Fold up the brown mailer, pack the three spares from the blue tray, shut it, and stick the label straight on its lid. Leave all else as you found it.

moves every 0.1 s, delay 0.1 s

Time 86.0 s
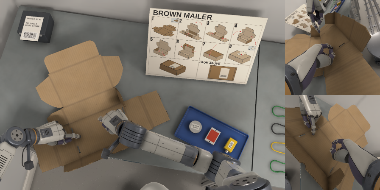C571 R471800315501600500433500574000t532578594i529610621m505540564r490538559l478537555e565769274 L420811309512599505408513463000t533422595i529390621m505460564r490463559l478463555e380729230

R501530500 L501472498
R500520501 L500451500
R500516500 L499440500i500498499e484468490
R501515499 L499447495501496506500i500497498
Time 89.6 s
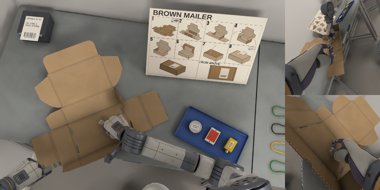C571 R470809316496600503433495574000t532578594i529611621m505540564r490538559l478537555e567770271 L409789276513595527419526447000t533422595i529390622m505460564r490463559l478463555e371694194

L496504496501507490500
L496504497500507490500
Ri498482505 L494507494500510485500e502525505
L492510491501514479500e505541507
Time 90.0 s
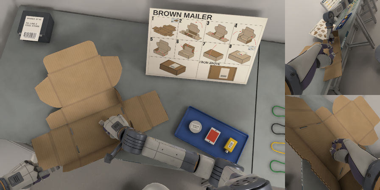C571 R470809316496600503433495574000t532578594i529610621m505540564r490538559l478537555e567770271 L408790274529592526419538456000t533422595i529390622m505460564r490463559l478463555e371698197

L492511489501513480500e506540506
L494507493500507488500e504523505
hold
hold
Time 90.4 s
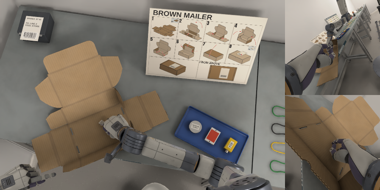C571 R470809316496600503433495574000t532578594i529609622m505540564r490538559l478537555e567770271 L407792270549584522423554466000t533422595i529390622m505460564r490463559l478463555e372709199

hold
Ri498484504 L503519501
L506536501500499500500e508530504
L511546502e513541503
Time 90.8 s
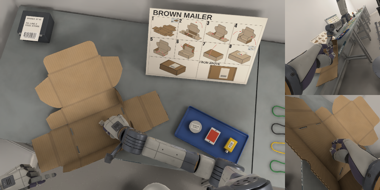C571 R470809316495600503433494574000t532578594i529609622m505540564r490538559l478537555e567770271 L409799270549585522423553465000t533422595i529390622m505460564r490463559l478463555e373714200

L513542505e516542501
Ri498485504 L520536510e518540502
L523528514e518535502
L510510519e513523502
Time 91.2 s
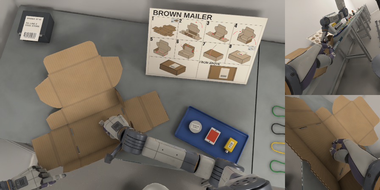C571 R470809316495600503433494574000t532578594i529609622m505540564r490538559l478537555e567770271 L415812273549584522423554465000t533422595i529390622m505460564r490463559l478463555e380730201

Ri498486504 L494493522e505510505
L487483527
L492482530
Ri498486504 L502484532
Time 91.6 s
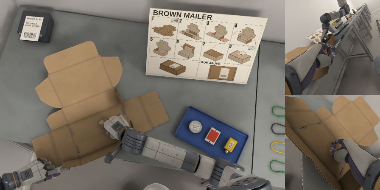C571 R470809316495600503433494574000t532578594i528609622m505540564r490538559l478537555e567770271 L414810281548585522423553465000t533422595i529391622m505460564r490463559l478463555e381733204

L511487531i499499499
Ri499487504 L520492528
L526496522
L530501515
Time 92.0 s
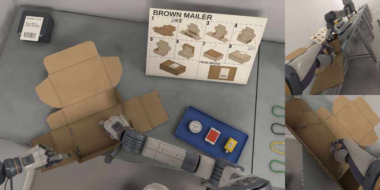C571 R470809316495600503433494574000t532578594i528609622m505540564r490538559l478537555e567770271 L419805292548585522423553465000t533422595i529392622m505460564r490463559l478463555e382736209

Ri499488503 L532505507i499498499
L532511499e504506498
L530515494
L521515492i500498500
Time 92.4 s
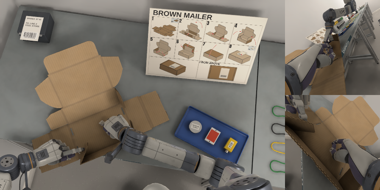C571 R470809316495600503433494574000t532578594i529609622m505540564r490538559l478537555e567770271 L432807294548585522423553465000t533422595i528390621m505460564r490463559l478463555e384739209

Ri499489503 L511511494i501499500
L495500501
L483490508i501501501
L474484510i501501501
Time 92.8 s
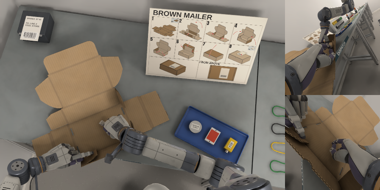C571 R470809316495600503433494574000t532578594i529609622m505540564r490538559l478537555e567770271 L433809293548585522423553465000t533422595i528389621m505460564r490463559l478463555e385739209

L472483508
Ri499490503 L472481504i501501500
L475477501i500501500
L481467499e486474492
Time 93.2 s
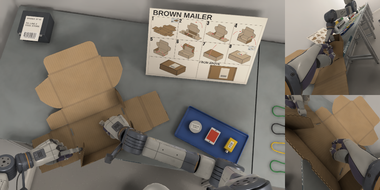C571 R470809316495600503433494574000t532578594i529609622m505540564r490538559l478537555e567770271 L424802294548585522423553465000t533422595i529390622m505460564r490463559l478463555e381734209

L488459498
L494470499
Ri498491503 L498489500
hold
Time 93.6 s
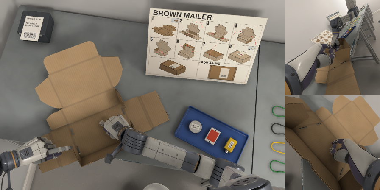C571 R470809316495600503433495574000t532578594i529609621m505540564r490538559l478537555e567770271 L420789293548585522423553465000t533422595i529391622m505460564r490463559l478463555e377726206

hold
hold
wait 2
Ri499490503
L498501502
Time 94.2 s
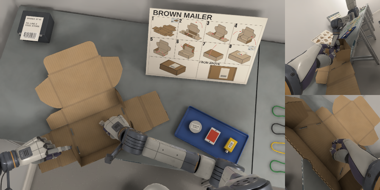C571 R470809316495600503433495574000t532578594i528610621m505540564r490538559l478537555e567770271 L420789293548585522423553465000t533422595i529391622m505460564r490463559l478463555e377726206

hold
hold
hold
L482503512499495502500
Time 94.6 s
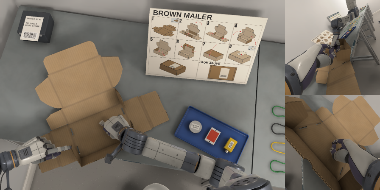C571 R470809316495600503433495574000t532578594i529610621m505540564r490538559l478537555e567770271 L420789294548585522423553465000t533422595i529391622m505460564r490463559l478463555e377726206

L464504523498490503500
Ri499490503 L452505530497488504500
L452505530497488503500
L452505530497488504500e500503519
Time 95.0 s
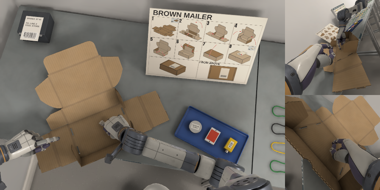C571 R470809316495600503433495574000t532578594i529610621m505540564r490538559l478537555e567770271 L401791305540588526428548451000t533422595i529391622m505460564r490463559l478463555e378728211

L454507530498488504500e501504522
L462517531498491503500
L473530532499494502500
Ri499490504 L487541532499497502500
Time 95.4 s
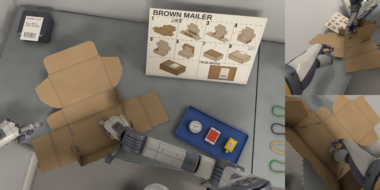C571 R470809316496600503433495574000t532578594i529610621m505540564r490538559l478537555e567770271 L387798317534589529432545442000t533422595i529391622m505460564r490463559l478463555e380732223

L498545530
L515542524
Ri499491503 L526534516500499501500
Ri499492503 L522514500498497502500e499504484
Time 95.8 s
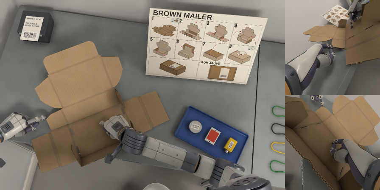C571 R470809316495600503433495574000t532578594i529610622m505540564r490538559l478537555e567770271 L393812325533590529432544441000t533422595i529391622m505460564r490463559l478463555e390741237

L510494484497494504500e482489459
Ri499492502 L506482475496493504500
Ri499492502 L511480474496492504500
L517481479496492504500i501499500
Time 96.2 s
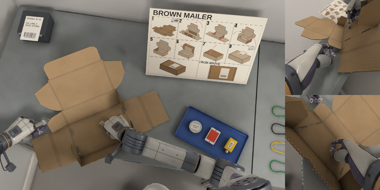C571 R470809316496600503433495574000t532578594i529611621m505540564r490538559l478537555e567770271 L397807317526593527436537433000t533422595i528391622m505460564r490463559l478463555e382735220

Ri499490503 L522482482495492504500
L527484487494492505500
L529486491492491505500i501499499
Ri499489503 L528490497493491505500i501498499
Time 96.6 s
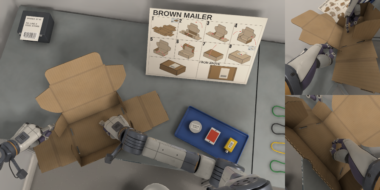C571 R470809316496600503433495574000t532578594i529611621m505540564r490538559l478537555e567770271 L408800310515597521443525422000t533422595i528391622m505460564r490463559l478463555e376724211

L524493502494492504500i501498499e489474514
L523496505494493503500e491478519
Ri499489504 L523499510495493502500i501499499
Ri499489504 L526504514496493501500
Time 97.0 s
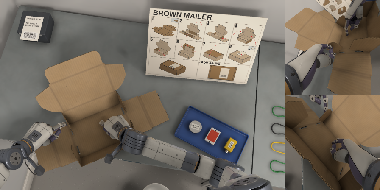C571 R470809316496600503433495574000t532578594i529610621m505540564r490538559l478537555e567770271 L417799311508598515450517415000t533422595i529391621m505460564r490463559l478463555e373716218

L523510520497493501500
L519515523498493501500
Ri499488504 L511517521498494501500
L505514514
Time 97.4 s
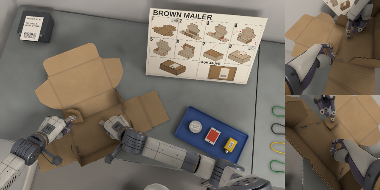C571 R470809316496600503433495574000t532578594i529610621m505540564r490538559l478537555e567770271 L424803318507599513457515411000t533422595i529390621m505460564r490463559l478463555e377725224

L496502501500500500500
L489489487501503500500
L482481480501505499500
L479480479501506499500
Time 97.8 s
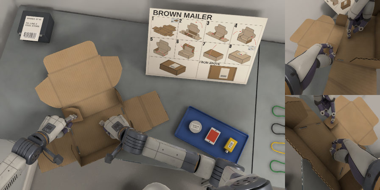C571 R470809316496600503433495574000t532578594i529610621m505540564r490538559l478537555e567770271 L420799314507599514453516413000t533422595i530389621m505460564r490463559l478463555e374720222

L477476482502506499500i499500501
Ri498488503 L478470484502505499500i499501501
L480460486502504498500
L483452488501503498500
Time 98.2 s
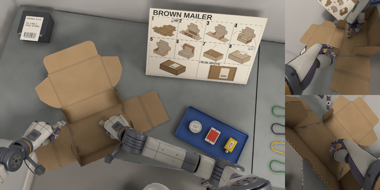C571 R470809316495600503433495574000t532578594i529610621m505540564r490538559l478537555e567770271 L412785307510598517448519417000t533422595i529390622m505460564r490463559l478463555e370708212

L490464492501502499500
Ri499488504 L496484498500501499500
hold
hold
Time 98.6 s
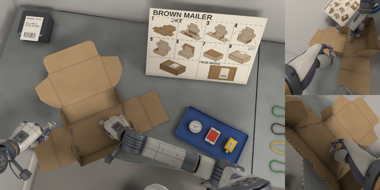C571 R470809316496600503433495574000t532578594i529610621m505540564r490538559l478537555e567770271 L410778305511598517447520417000t533422595i529390622m505460564r490463559l478463555e370703207

hold
Lt500501501
Ri498488504 L499501501t499512513i498501501m500501509r500501502
Lt495540529i496502502m500494535r500502522l502505508
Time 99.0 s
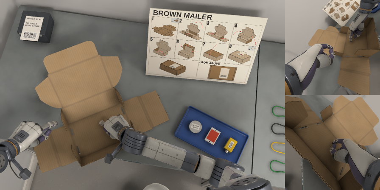C571 R470809316496600503433495574000t532578594i529610621m505540564r490538559l478537555e567770271 L410778305511598517447520417000t532429603i527390622m505461570r490464561l478463555e370703208

Lt489567529i494503502m499469554r498483552l500498536
Lt486572515i494504502m499436548r497442558l496467552
Lt487552500m499442524r497429536l491435538
Lt492527495l493441512
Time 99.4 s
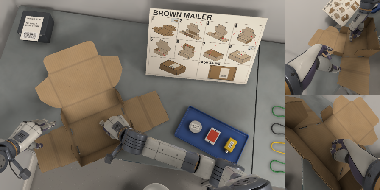C571 R470809316495600503433495574000t532578594i529610622m505540564r490538559l478537555e567770271 L410778305511598517447520417093t517505625i521394624m504401626r487404624l472418610e370703208

Lm500488499l499469495
Lr500494499l501489495
Ri499487503 Ll501493496
hold
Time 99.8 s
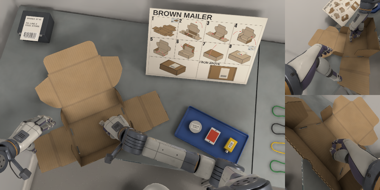C571 R470809316495600503433495574000t532578594i529610621m505540564r490538559l478537555e567770271 L410778305511598517447520417096t515512623i521395624m504394625r487393622l473399604e370703208

hold
L499499498498498506500t500486501i500509501m500510500r501510500l500509504
L499496494497495511500t500483501i500511501m500512500r501513500l500511505
L498494493497493514500t500486501i500513500m500512500l500512504
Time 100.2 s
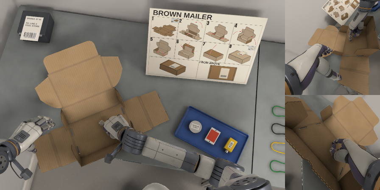C571 R470809316495600503433495574000t532578594i529609621m505540564r490538559l478537555e567770271 L410777304501599515449513415078t515498624i521405625m504404625r488404622l473409609e369701207

Ri498487504 L498494492497493515500t500489500i500511500m500512500r500510499
L497492489496491519500i500511500m500511500r500511500l500504500
L495490485496490523500t500492500i500502500m500501500r500507500l500499500
Ri498488504 L492490482500497515500t500498500i500502500m500503500l500501500
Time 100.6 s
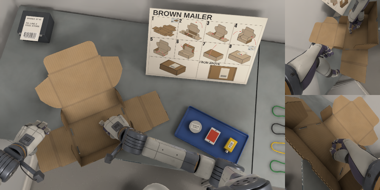C571 R470809316495600503433495574000t532578594i529609621m505540564r490538559l478537555e567770271 L408774299477597509457499410059t515489624i521415625m504414625r488414622l473414609e369700205

L490494479504508503500t500492500i500505500m500503500r500503500l500501500
L490499482505512494500t500501500i500503500m500503500
L493502489505511492500m500502500
Ri499488504 L496503497503509491500t500504500
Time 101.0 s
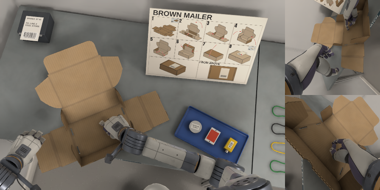C571 R470809316496600503433495574000t532578594i528610621m505540564r490538559l478537555e567770271 L405773291482596519446506416055t515488624i521418625m504417625r488417622l473415609e370693196

L496503499503508491500
L496503499503508491500t500501500
L496503497503508492500
L496503498502508492500
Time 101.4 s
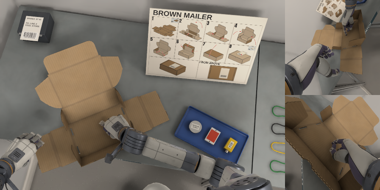C571 R470809316495600503433495574000t532578594i529610622m505540564r490538559l478537555e567770271 L404773290495597524438516423056t515489624i521418625m504417625r488417622l473415609e371691194

Ri499489503 L496503499502507492500
L497503499503507492500
L497503499503508493500
L497503499503508493500
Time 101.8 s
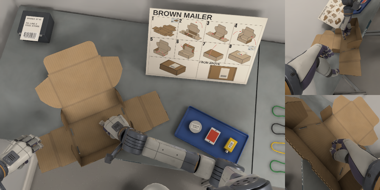C571 R470809316495600503433495574000t532578594i529609622m505540564r490538559l478537555e567770271 L404774289506596527433524429056t515489624i521418625m504417625r488417622l473415609e371691194

L497502499503507493500
L498502499502505494500
L498502500502505495500
L498503500501505495500
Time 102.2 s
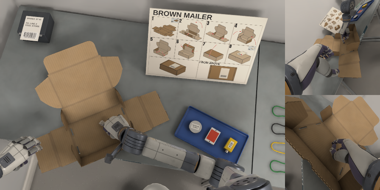C571 R470809316495600503433495574000t532578594i529609622m505540564r490538559l478537555e567770271 L403775289516594529430532436056t515489624i521418625m504417625r488417622l473415609e371692195

Ri498489503 L498503500501504495500
L498502500501504496500
L498502500501504496500
L498502500502504496500
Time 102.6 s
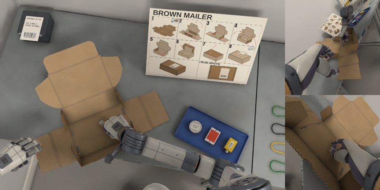C571 R470809316495600503433495574000t532578594i529610621m505540564r490538559l478537555e567770271 L403775288523593530428537441056t515489624i521418625m504417625r488417622l473415609e370693196

L498502501502504495500
Ri499489503e496500501 L498502501501505495500e500510502
L496503499502507493500e502518501
L494507495504513487500e503532505
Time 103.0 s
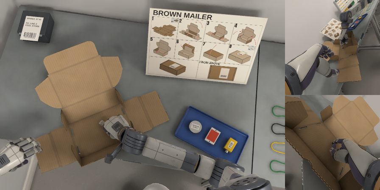C571 R470809316495600503433495574000t532578594i529610621m505540564r490538559l478537555e567770271 L403775288531590530427543447056t515489624i521418625m504417625r488417622l473415609e370697197

Ri498490503 L491512493507518480500e505547514
L488520492508519478500e510561520
L487530492508515480500e517566523
L486544490506509484500e525569522
